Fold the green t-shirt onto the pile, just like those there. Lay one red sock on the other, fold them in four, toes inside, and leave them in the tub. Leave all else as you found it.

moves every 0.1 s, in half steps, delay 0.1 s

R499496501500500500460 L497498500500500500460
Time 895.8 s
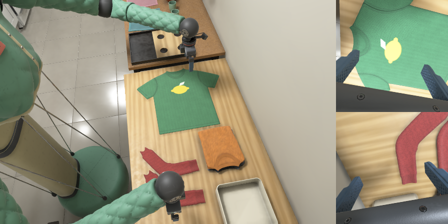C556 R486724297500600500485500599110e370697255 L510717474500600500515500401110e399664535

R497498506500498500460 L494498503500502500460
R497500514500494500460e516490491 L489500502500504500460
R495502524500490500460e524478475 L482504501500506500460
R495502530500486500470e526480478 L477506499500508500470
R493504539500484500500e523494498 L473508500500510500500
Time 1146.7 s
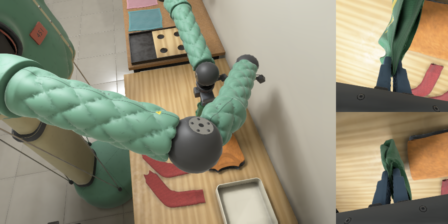C556 R556708406494599510519511402007e498604299 L523708399501599512519511402006e481632510

R500502476503502500500 L499502479503500500500
R502502473503502500500 L500504476503500500500
R500504473504500502500 L500504473503500500500e513502455
R501506469504500502500 L500506470504502502500
R501508466504500502500 L501508466506502500500
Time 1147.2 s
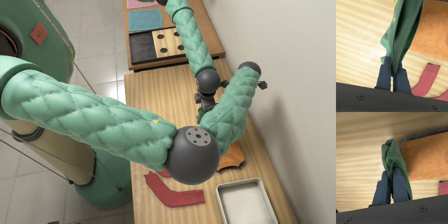C556 R557710400494599513519514403007e496604294 L523710393501599515519514403006e483633503

R501510469506500500500 L503510468506500500500
R503512470506500500500 L503510470506500500500
R502514473506502500500 L501514472506500500500
R502518473506502500500 L501518475506500500500
R502520473506500500500e494524497 L501520475506500500500
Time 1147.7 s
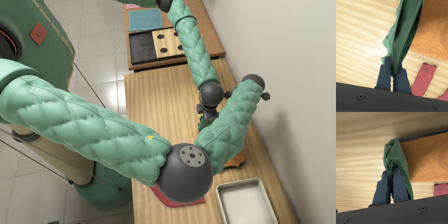C556 R558714391493598519518520404007e492608287 L524713384500598520518520404006e485634491

R502522473506500500500 L504522475506500500500
R502522476504500502500 L502524473504500502500
R502522476504500502500 L502522476504502502500e504508445
R502522476506500500500 L502522476506502500500
R501524475506502500500 L502522476
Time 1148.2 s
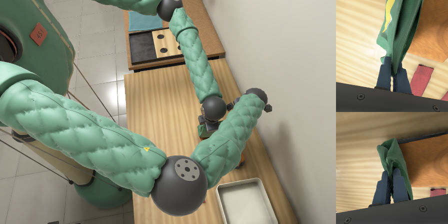C556 R559721383492597524518525405007e488613282 L526721376499597526517525405006e486637477

R501524477506502500500 L501524477506500500500
R502522479 L502524479
R502526479504500502500 L499524479504500502500
R502526479506500500500 L499526479504500502500
R502526479e497528508 L502526479504500499500
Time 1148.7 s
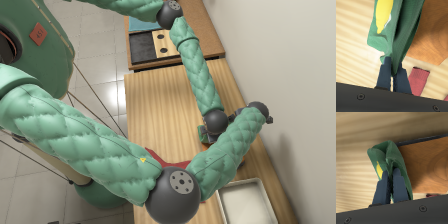C556 R560728377491596528518529406007e486618279 L527728370498596529517529406006e485640469

R501526477503500500500e501524513 L501526480504500499500
R501524483503500500500e499528514 L501524483
R501524483503500500500 L501524483503502500500
R502520487503500500500 L501520486
R500518489 L500518489
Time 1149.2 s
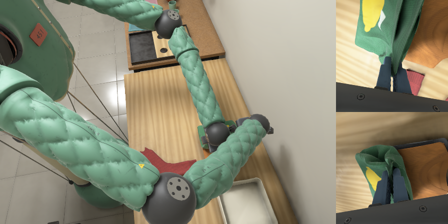C556 R561736371491595531518532407007e484622278 L528736364498594533517533407006e484644459

R500514492 L500514492500500500500
R499510493503500500500 L499512493
R499508496 L499508496503500500500
R497506497 L497506497
L497502497e495500472
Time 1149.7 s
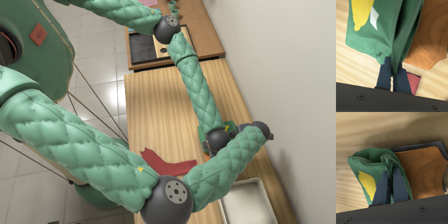C556 R562740368490594533518534408007e482626278 L529740362497594534517534407006e482646454

L497498500
R499496501
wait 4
L497496503
hold
hold
hold
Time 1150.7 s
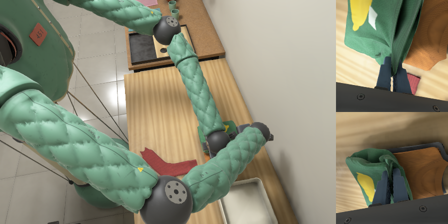C556 R562741368490594533518534408007e482626278 L529741361497594534517534408006e482646453

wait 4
R497496497 L497496497
R499498493 L498498491
R499500487 L498500486
R499502482501502501500 L498502483503500500500
R499504479 L496504481
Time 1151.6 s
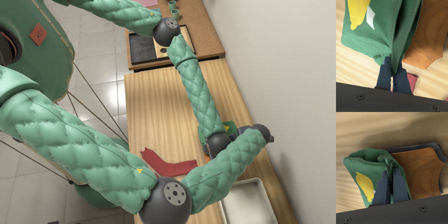C556 R562742365490594533517535408007e481627276 L529742358497594535517535408006e482646449

R501508480503500500500 L496508481
R501510483 L498512483
R499514484503500500500e502520517 L498514483503500500500
R501516486 L498516486
R502518490 L499518490503500500500
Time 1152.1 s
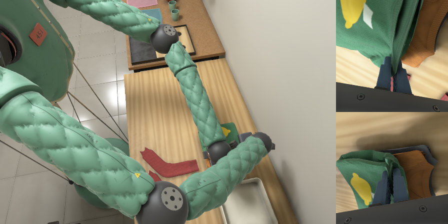C556 R563746360490593535517537408007e480629275 L529745354497593537517537409006e480648442

R500520497 L497522494
R500520500503500500500 L497522500
R497520503 L497520506
R496520504 L496518504
R497512506 L497512503
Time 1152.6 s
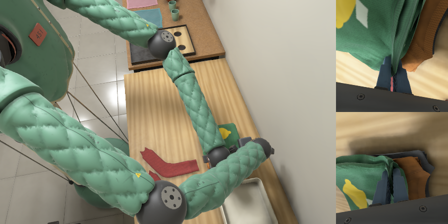C556 R563752359489592537517538409007e479633277 L529752353497593538517538409006e477651437

R496512504 L497510503
hold
R497510506
hold
hold
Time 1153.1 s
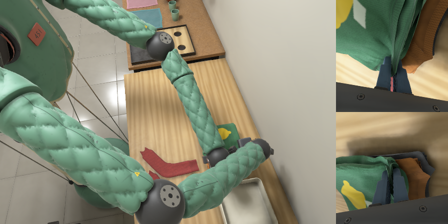C556 R563753359489592537517538409007e479634278 L529753352497592538517538409006e476652435

hold
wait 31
R497502503499500499529 L496502504499500501530
R497498503 L496498504
R497498500 L497496500e497496479
R498498491497502500500 L499494496
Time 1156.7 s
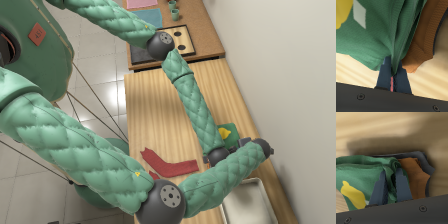C556 R563752359490592537517538409023e479634278 L529753353497592538517538409014e476652436

R499502484 L500494489497500500500
R499500484496500498500 L501494486496500498500
R499498484494500500500e508502517 L499494487496500498500
R498498486494500500500e509504519 L499494490496500498500
R498496489493500498500e512504519 L500494492494500500500
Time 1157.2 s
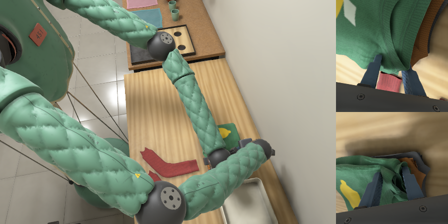C556 R564752356490593534517535408036e479632277 L529752349497593535517535408036e476650434

R499494490493500498500 L499494490493500498500
R502492487493500498500 L499494487493500498500
R501494480490500498500 L501492483490500498500
R502492473487500498500 L502492473487500498500
R504492466486500497500 L504494469486500497500
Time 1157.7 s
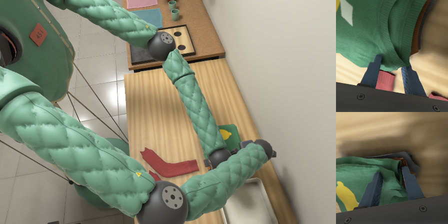C556 R565752352491595528517529406036e480630276 L530751345498595530517530406036e476650434

R504492463483500497500 L503494465483500497500
R504492463482500498500e515490519 L503492465483500497500
R504484477483500497500 L502484476483500497500
R500474489483500497500 L500476489483500497500
R497466494485500498500 L500468497486500497500e507492513
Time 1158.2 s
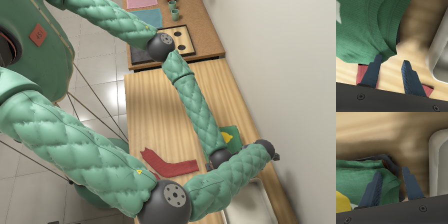C556 R566749343494599513518514403036e482623275 L532749336501599514518514403036e477651437

R499460499487500498500 L497460497487500498500
R497462500490500498500 L497460500490500498500
R496464501 L496464501493500498500
R496464504496500498500 L496466504
R498462507496500498500 L498466507497500500500
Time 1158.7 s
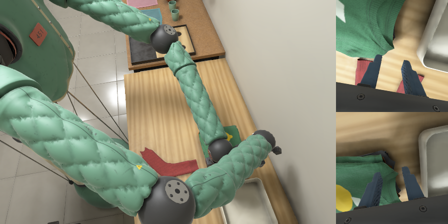C556 R566741342496600504518505402036e483617274 L532741336503600505518505402036e479649444

R495466513494500500500e516488520 L497466508494500500500
R495468513 L497466514
R497470514497500500500 L497472514497500500500
R495476510497498500500 L495476510497500500500e503492500
R497482508497500500500 L495482507497500500500e502494496
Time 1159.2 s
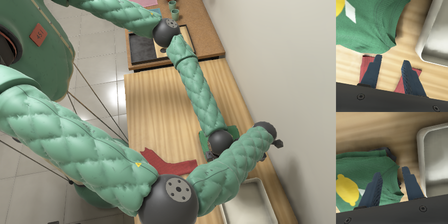C556 R566733344496600501518501402036e484611274 L532733338503600502518502402036e482647451

R497486506497500500500 L497486506e499498493
L496492504e498502489
hold
R497496503
hold
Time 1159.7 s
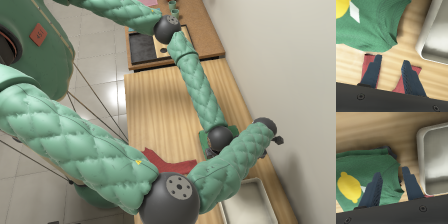C556 R566731345496600499518500402036e485610274 L531730339503600501518500402036e483645453

hold
L497496503499500499500
R498496504 L500496503 B500500499
R501496507 L503496506500498500500 B500502497
R507498513500498500500 L507496510500496500500 B499505494
R511498520500496500500 L511496515500496500500 B498507490
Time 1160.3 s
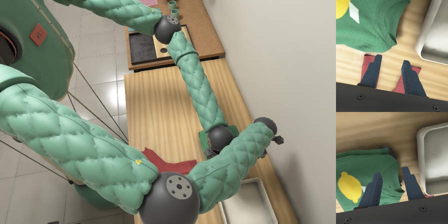C556 R566730346496600499518500402036e485610274 L532730339503600501518500402036e483645454

R513494526500494500500 L513496520500496500500 B498509487
R515494527499492499500 L518496522500494500500 B498511484
R517496533499492499500 L523498525500492500500 B497513482
R521496535500492500500 L524498526500492500500 B497514481
R523496536500492500500 L524496529500492500500 B497514479
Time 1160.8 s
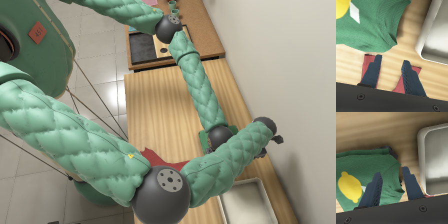C556 R566731346497600499519500402036e480611279 L532730339503600501518500402036e484645454

R524496538500492500500e529520558 L526496528499492499500 B497514478
R524496538500492500500e526518558 L526498525499492499500 B497515479
R524494538499492499500e523520555 L524496526500492500500 B497515480
R520496536499492499500e525524553 L523496528500492500500 B497514480
R519498532500492500500e522524550 L520496525500492500500 B497513482
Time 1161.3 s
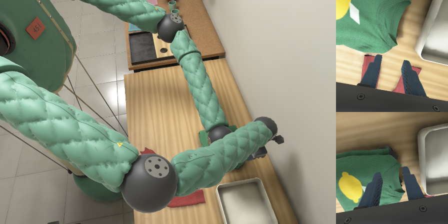C556 R566730346496600499519500402036e474613287 L532730339503600500518500402036e486644455

R517496528501494499500e521522546 L518496519500492500500 B497511484
R513496523500496500500 L515496516 B498509486
R508496517500496500500 L509498513501496499500 B499507490
R507498513 L508496509 B499506493
L504496507 B499503496
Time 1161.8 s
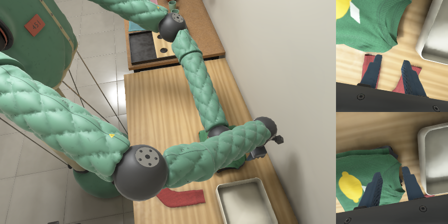C556 R566730346496600499518500402036e469614292 L531730339503600501518500402036e488644456

R498496504
hold
hold
hold
hold
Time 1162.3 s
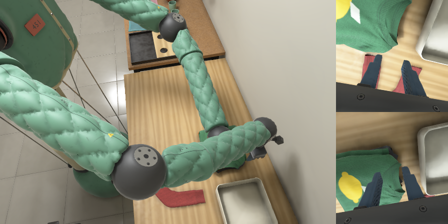C556 R566731346496600500518500402036e468614292 L531730339503600501518500402036e489644456

R497496503 L496496504
R493496501500504500500 L490496504500498500500
R489496500500508500500 L484496504500496500500
R485496495499512499500 L479496503500494500500
R482496492499516499500 L473496503499494501500
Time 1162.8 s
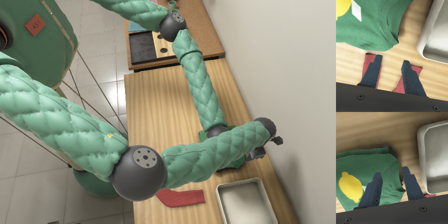C556 R565731346496600500515500401036e468614291 L530730340503600501519500402036e489645457

R479496492500520500500 L467498503499492501500
R476496492500524500500 L460498504499490501500
R474498489499528499500 L452498504499488501500
R471498489500532497500e492506491 L449498504500488500500e493512498
R467498487500534497500 L449498504500486500500e493512495
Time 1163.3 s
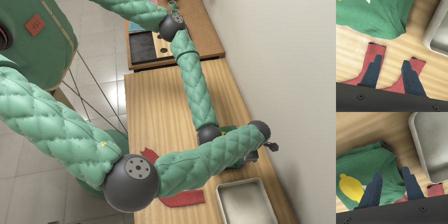C556 R559731342498600500492500400036e463613284 L519730340502600500529500404036e487648461

R467496485499534499500 L447498505500486503500e490516498
R468498486499534499500 L445500505500486503500e489520500
R469498485499534499500 L445500502499486501500e487522498
R469500485500534500500 L448502502499486501500e487522495
R469500485500534500500 L448502502499486501500e489520497
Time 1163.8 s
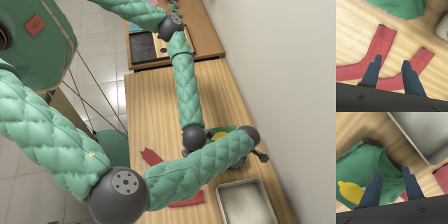C556 R551731338499600500464500407036e459611278 L507731340501600500540500408036e486652464

R471500483499534499500 L448502502499486501500
R472500485497534500500 L448502502499486501500
R471502483497534503500 L449504504497484500500
R469506485498534504500 L450506502497484497500
R471508483497534503500 L450510502497486497500e486520497
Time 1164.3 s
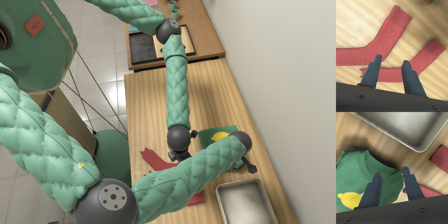C556 R544732333499600499436499423036e454611272 L493732340501600499552498415036e483657466

R472510482497534503500 L450512500496486498500e485520495
R472514482497534503500 L449514501496484498500
R472516482498534504500e496516501 L449516501497484497500
R472518482498534504500e497518503 L452516501497486497500
R475516482497534503500e497518503 L455516501497486497500
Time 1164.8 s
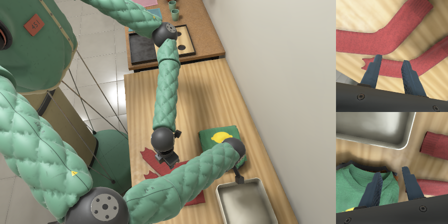C556 R537736328496600498415495448036e450613268 L480737340504600496564495423036e479664468

R478516485497528503500 L460516501499488499500
R481514485497526503500 L463514501497490500500
R483512488499522501500 L469512502497490500500
R486508491499518501500 L474510502497492497500
R489506494499514501500 L480506499499494499500
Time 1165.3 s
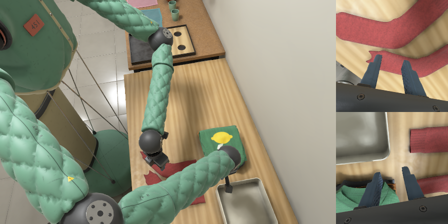C556 R531741323493600498404492472036e448615266 L470741340505600495572492431036e474670469

R492504497499510501500 L484506501
L491502502500498500500
R499496501
L499496501
hold
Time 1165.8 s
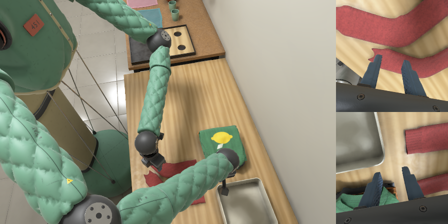C556 R530743322492600498403491480036e447616266 L467743340506600494574492433036e472673468

B500501499
B499507489
B497518473
B496526461
L495494507499500499500 B497527459
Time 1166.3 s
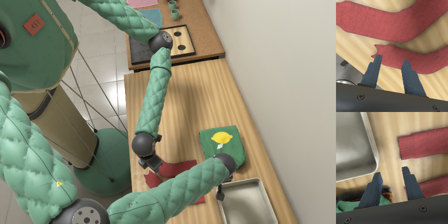C556 R524743317491600498402491485036e441616266 L462743338506600494570492430036e473673467

Le503494489 B498520470
R500500500
hold
hold
hold
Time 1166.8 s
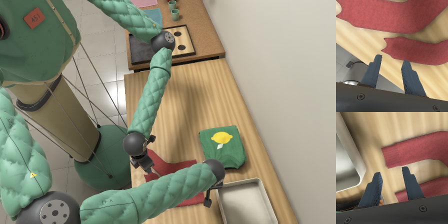C556 R516743312491600499401491492036e427616267 L456743338506600493565491425036e477672463

hold
hold
hold
hold
hold
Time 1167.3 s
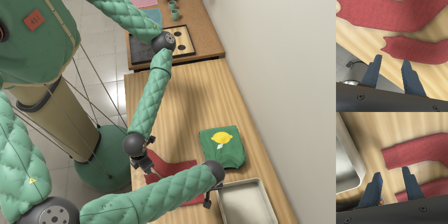C556 R516743312491600499401491492036e427616266 L456743338506600493565491425036e478672464

hold
R499502501 L499504501
R499508501 L498510504
R498516504 L498516504
R500522506 L497520503
